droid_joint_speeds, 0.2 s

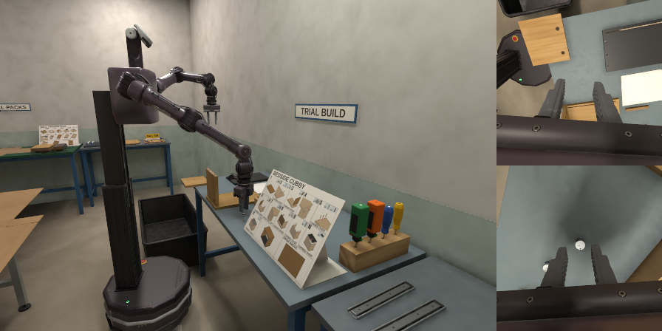R joints 61 13 -107 13 -56 14 -38, 572 -321 43, -1 0 -100, 69 72 -1, 30. L joints 133 55 -130 112 -79 20 51, 446 286 419, 0 0 -100, 100 0 0, 36. Torso joints 927. Base. Camera 402 -1482 556, 16 96 -24, 99 -16 0

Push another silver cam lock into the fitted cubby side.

[-0.09, -0.16, -0.57, -0.19, 0.31, 0.46, 0.36, 0.73, 0.00, 0.00, 0.00, 0.00, 0.00, 0.00, 0.00, 0.67, 0.000, 0.000, 0.000, 0.00]
